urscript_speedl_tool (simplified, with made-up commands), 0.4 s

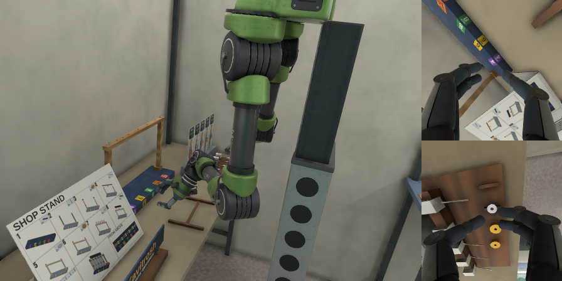R 218 749 1691, -4 100 2, 93 5 -36, 20, tips 0 -19 130, 12 18 130, -12 18 131. L -129 678 1101, -70 62 36, 11 58 -81, 34, tips 0 26 146, 12 -25 147, -12 -25 147. Base. Camera 794, 4 36 93, 99 -10 0

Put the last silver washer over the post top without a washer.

right: speedl(in_tool([0.000, 0.001, 0.056, 0.00, 0.00, 0.00]), a=5)
right: rq_move(213)
right: set_thumb([0.000, 0.000, 0.000])
right: set_index([0.000, 0.000, 0.000])
right: set_middle([0.000, 0.000, 0.000])
left: speedl(in_tool([0.000, 0.000, 0.000, 0.00, 0.00, 0.00]), a=5)
left: rq_move(185)
left: set_thumb([0.000, 0.000, 0.000])
left: set_index([0.000, 0.000, 0.000])
left: set_middle([0.000, 0.000, 0.000])
set_base([0.000, 0.000, 0.000])
